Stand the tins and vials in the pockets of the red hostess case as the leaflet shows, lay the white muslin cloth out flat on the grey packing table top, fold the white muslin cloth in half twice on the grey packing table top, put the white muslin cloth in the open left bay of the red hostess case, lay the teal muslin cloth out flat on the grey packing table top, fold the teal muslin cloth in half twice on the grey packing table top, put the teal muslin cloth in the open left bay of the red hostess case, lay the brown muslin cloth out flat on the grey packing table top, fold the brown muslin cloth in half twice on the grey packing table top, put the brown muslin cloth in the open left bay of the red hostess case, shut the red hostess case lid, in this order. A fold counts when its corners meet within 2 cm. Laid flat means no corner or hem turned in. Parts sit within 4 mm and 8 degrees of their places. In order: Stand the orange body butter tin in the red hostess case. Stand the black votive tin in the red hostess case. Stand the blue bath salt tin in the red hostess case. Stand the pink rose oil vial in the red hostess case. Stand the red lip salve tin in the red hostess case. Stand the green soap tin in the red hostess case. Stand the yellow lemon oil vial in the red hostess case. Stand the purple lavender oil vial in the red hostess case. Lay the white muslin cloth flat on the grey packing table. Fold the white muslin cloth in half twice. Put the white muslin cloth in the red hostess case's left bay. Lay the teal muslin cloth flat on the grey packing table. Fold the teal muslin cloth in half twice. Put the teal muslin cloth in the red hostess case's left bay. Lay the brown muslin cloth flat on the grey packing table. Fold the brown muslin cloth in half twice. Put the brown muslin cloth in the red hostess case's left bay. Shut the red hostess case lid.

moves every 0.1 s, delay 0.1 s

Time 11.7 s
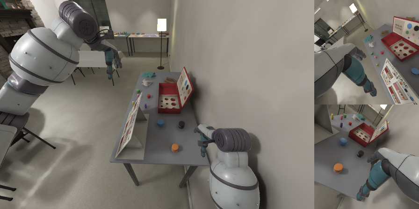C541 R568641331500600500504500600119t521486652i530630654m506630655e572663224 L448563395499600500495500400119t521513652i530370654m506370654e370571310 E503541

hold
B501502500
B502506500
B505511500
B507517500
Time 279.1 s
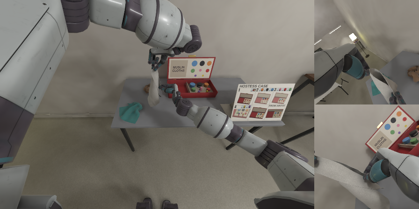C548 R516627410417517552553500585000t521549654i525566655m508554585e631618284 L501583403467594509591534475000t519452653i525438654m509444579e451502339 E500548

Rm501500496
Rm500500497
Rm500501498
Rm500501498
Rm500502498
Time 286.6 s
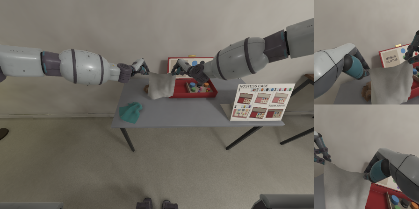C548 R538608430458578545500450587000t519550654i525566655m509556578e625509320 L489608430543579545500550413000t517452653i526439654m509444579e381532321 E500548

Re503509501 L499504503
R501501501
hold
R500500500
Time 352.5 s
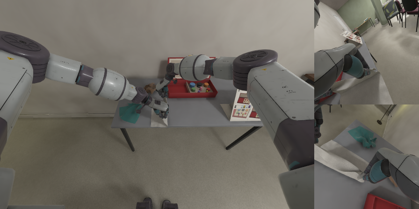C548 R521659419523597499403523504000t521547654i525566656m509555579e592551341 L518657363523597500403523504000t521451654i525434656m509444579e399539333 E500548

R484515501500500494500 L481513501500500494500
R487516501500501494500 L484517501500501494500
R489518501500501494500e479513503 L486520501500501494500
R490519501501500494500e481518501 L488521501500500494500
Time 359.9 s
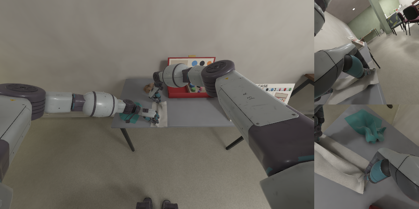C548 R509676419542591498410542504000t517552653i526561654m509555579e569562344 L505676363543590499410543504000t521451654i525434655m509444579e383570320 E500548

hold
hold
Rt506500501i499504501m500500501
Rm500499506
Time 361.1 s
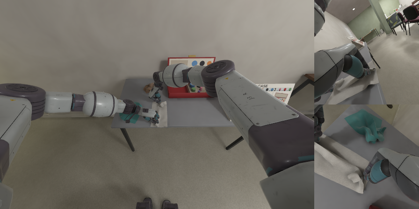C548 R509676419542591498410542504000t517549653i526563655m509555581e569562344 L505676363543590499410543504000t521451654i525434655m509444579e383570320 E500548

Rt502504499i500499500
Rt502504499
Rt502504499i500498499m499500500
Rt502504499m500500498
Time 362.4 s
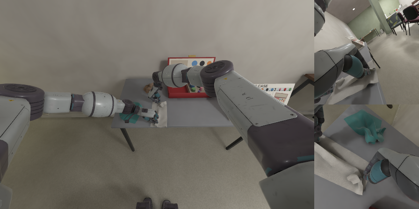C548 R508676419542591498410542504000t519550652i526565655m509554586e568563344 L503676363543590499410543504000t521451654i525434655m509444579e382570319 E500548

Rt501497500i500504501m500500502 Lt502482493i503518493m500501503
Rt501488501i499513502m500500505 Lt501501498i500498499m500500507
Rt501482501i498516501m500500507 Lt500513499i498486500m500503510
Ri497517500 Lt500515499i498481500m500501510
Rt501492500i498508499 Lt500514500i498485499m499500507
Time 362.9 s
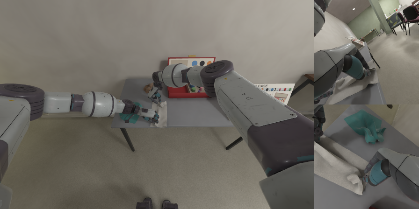C548 R508676419542591498410542504000t520543653i526573656m509554589e568563344 L503676363543590499410543504000t521453653i525432655m509445584e382570319 E500548

Rt501498500 Lt500505500i500494499m500500503
Li500500499m500499502
Li500501501
Rt500501500i499499499
R499499500 L499499500
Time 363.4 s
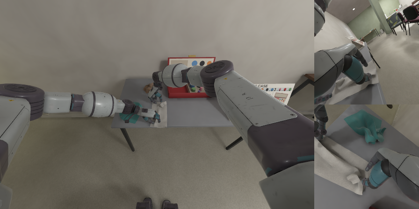C548 R508676419542591498410542504016t521532653i524584655m509554593e568563344 L503676363543590499410543504015t522467653i523417654m509446593e382570319 E500548

R498499500 L498498500
R497498500 L497498500
R496498499 L496499500
R495498499 L495498500
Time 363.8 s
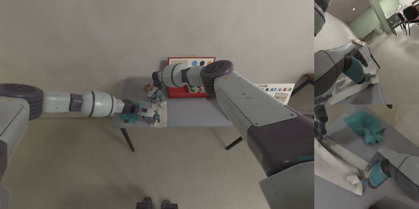C548 R507676419542591498410542504015t521533653i523583655m509554593e567563344 L503675363543590499410543504015t522467653i523417655m509445593e382570319 E500548

R494498500 L494497500
R494497500 L494498500
R494497500 L494498499
R493497500 L494497499
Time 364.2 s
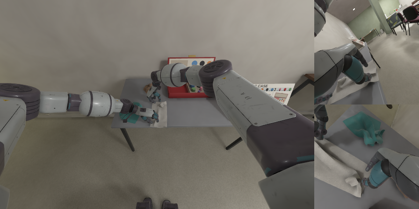C548 R505675419542591498410542504015t521533653i523583655m509554593e566562344 L500674363543590499410543504015t522467653i523417655m509445593e380569318 E500548

R493496500e495495501 L493496500
R492495500e495494501 L492495500
R492494500e495495501 L491494500
R492494499 L492493500
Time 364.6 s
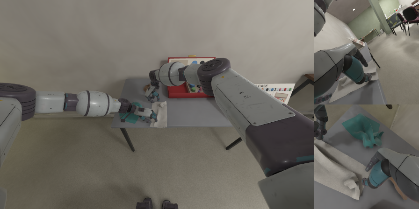C548 R502673419542591498410542504015t521533653i523583655m509554593e564561344 L497672363543590499410543504015t522467653i523417655m509445593e378567316 E500548

R493492500 L493492500
R494491500 L494492500
R495491500 L496492500
R497492500 L497493500
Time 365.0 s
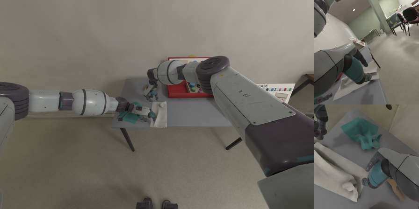C548 R499670419542591498410542504015t521533653i523583655m509554593e562559345 L494669363543590499410543504015t522467653i523417655m509445593e375564315 E500548

L499495500
R500499500
L500500500
hold
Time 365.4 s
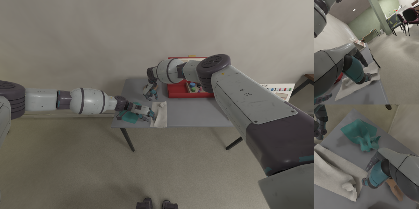C548 R498668419542591498410542504015t521533653i523583655m509554593e562558345 L494667363543590499410543504015t522467653i523417655m509445593e375563315 E500548

hold
hold
R502499499501500501500t500496500i499505500
R506498498501500503500t501492500i499509500
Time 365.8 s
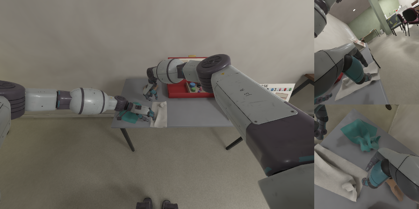C548 R498668419542591498409542504015t521533653i523583655m509554593e563558345 L493667363543590499410543504015t522467653i523417655m509445593e374563315 E500548

R510498497500501505500t501489500i499511500
R514498496500501507500t500489500i499511500
R515498495500501508500
R517497495500501509500t500496500i500503500e535499495
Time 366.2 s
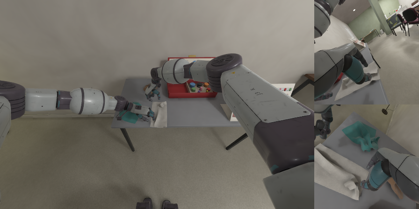C548 R502667418536593499407536506031t521523653i522594655m509554593e571557344 L493667363543590499410543504015t522467653i523417655m509445593e375563315 E500548

R516498494500501510500e535501494
R516498495500501510500e535504492
R515500494500501510500e533508491
R515500495500501510500
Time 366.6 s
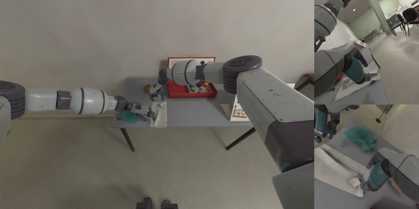C548 R509666415522598499403522507037t521519653i522597655m509554593e586557342 L493667363543590499410543504015t522467653i523417655m509445593e374563315 E500548

R514499496501501510500
R513501496501501509500
R512502495500501509500
R512502496500501510500
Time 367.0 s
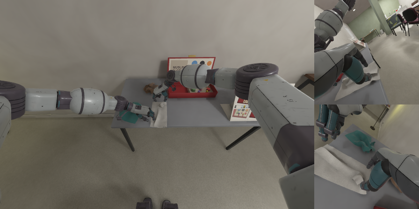C548 R514666413508600500401508509037t521519653i522597655m509554593e599561337 L493667363543590499410543504015t522467653i523417655m509445593e374563315 E500548

R512504495501501510500
R511505495501501510500
R510505496501501509500
R510507496500501509500
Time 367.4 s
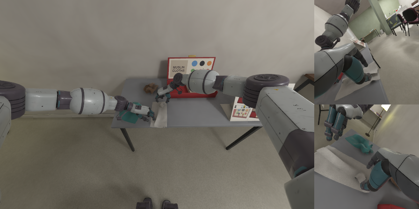C548 R518667411494600501401494511037t521519653i522597655m509554593e609568331 L493667363543590499410543504015t522467653i523417655m509445593e374563315 E500548

R509508496501502510500e515519486
R509509497501502510500e514520486
R507508497501501508500
R505509497500500507500
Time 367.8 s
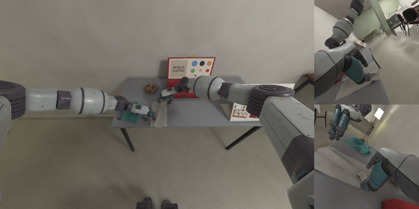C548 R522670410481598503403481513037t521519653i522597655m509554593e616576326 L493667363543590499410543504015t522467653i523417655m509445593e375563315 E500548

R503505499501501505500
R503503500501501503500
hold
hold
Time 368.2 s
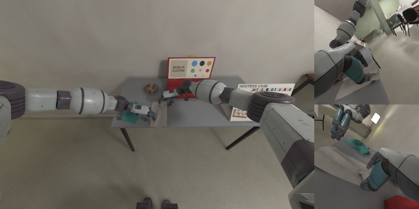C548 R523672410475597504404474514037t521519653i522597655m509554593e618582322 L493667363543590499410543504015t522467653i523417655m509445593e374563315 E500548

R500501500
hold
hold
hold
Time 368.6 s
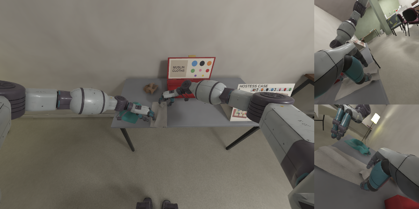C548 R523673409475597504404474514037t521519653i522597655m509554593e618583322 L493667363543590499410543504015t522467653i523417655m509445593e375563315 E500548

R499500499
R498502499
R496504500
R494505500
R493505500
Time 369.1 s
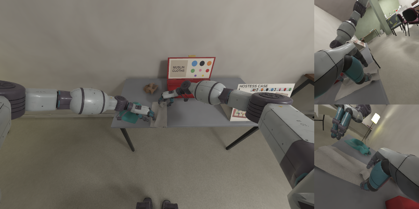C548 R522673409475597504404474514037t521519653i522597655m509554593e618583322 L493667363543590499410543504015t522467653i523417655m509445593e374563315 E500548

R493505499
R492505499
R491504500
R490503501
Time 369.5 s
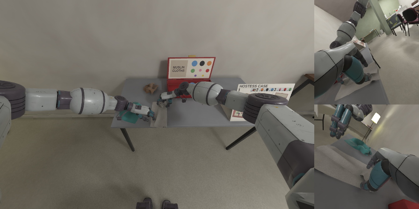C548 R518676409475597504404475514037t521519653i522597655m509554593e616585323 L493667363543590499410543504015t522467653i523417655m509445593e374563315 E500548

R490502501e493500504
R490501500e494499504
R490500500e494499504
R490501500e494501503
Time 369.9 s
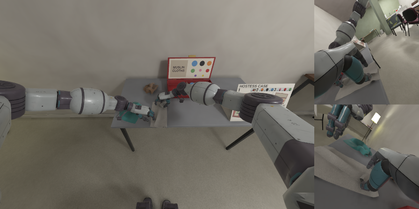C548 R514677409475597504404475514037t521519653i522597655m509554593e613585324 L493667363543590499410543504015t522467653i523417655m509445593e375563315 E500548

R490501501e493501503
R490500501e494501503
R491500501e494500503
R492501501e495500503
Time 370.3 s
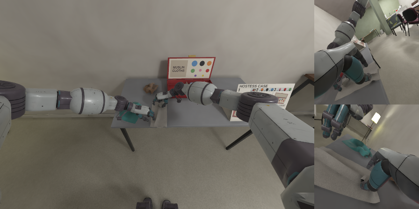C548 R510677410475597504404475514037t521519653i522597655m509554593e610585325 L493667363543590499410543504015t522467653i523417655m509445593e375563315 E500548

R493499501
R494500500
R496500500
hold
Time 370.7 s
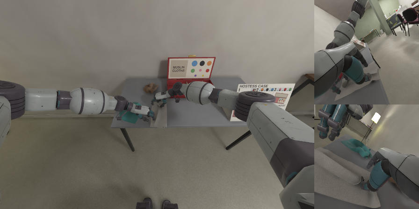C548 R507677410475597504404475514037t521519653i522597655m509554593e608585326 L493667363543590499410543504015t522467653i523417655m509445593e374563315 E500548

hold
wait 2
R499500499
R498500499
R496500498
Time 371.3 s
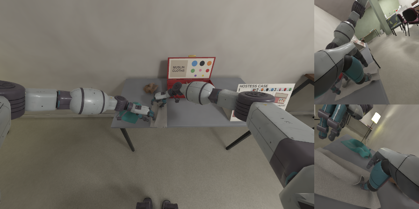C548 R507677410475597504404474514037t521519653i522597655m509554593e608585326 L493667363543590499410543504015t522467653i523417655m509445593e374563315 E500548

R494500497
R493500496
R493499497
R492499497
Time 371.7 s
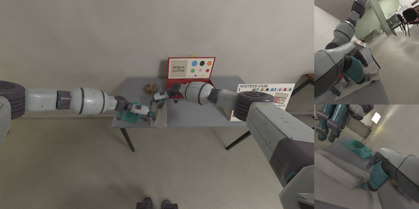C548 R504677408475597504404474514037t521519653i522597655m509554593e607585327 L493667363543590499410543504015t522467653i523417655m509445593e374563315 E500548

R491500497
R491501496
R492500497
R491499498e495497503
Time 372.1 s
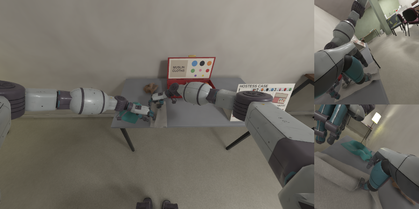C548 R500677407475597504404475514037t521519653i522597655m509554593e606585327 L493667363543590499410543504015t522467653i523417655m509445593e375563315 E500548

R491499499e494497503
R491499500e494499503
R492501499e495501503
R492501499e496501502
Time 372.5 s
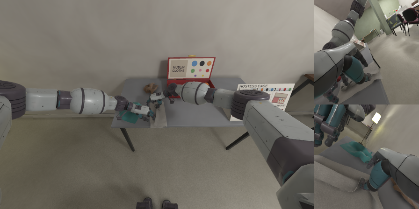C548 R497677407475597504404475514037t521519653i522597655m509554593e604585329 L493667363543590498410543504015t522467653i523417655m509445593e375563315 E500548

R494499500e496500502
R496499500e497499501
R497500500e498500501
Re499501501
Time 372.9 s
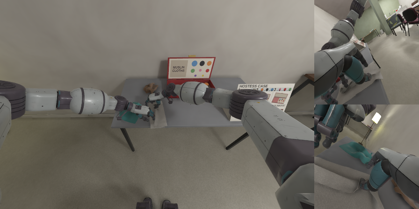C548 R494677407475597504404475514037t521519653i522597655m509554593e603585329 L493667363543590499410543504015t522467653i523417655m509445593e375563315 E500548

hold
hold
hold
hold
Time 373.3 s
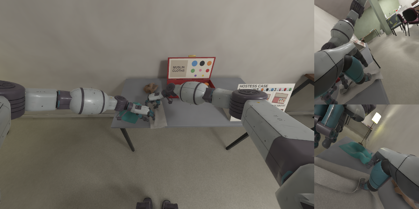C548 R494676406475597504404474514037t521519653i522597655m509554593e602585329 L493667363543590499410543504015t522467653i523417655m509445593e374563315 E500548

Rt500503500i500498500
Rt500506500i500495500
hold
Rt500504500i500495500
Rt500503500i500495500
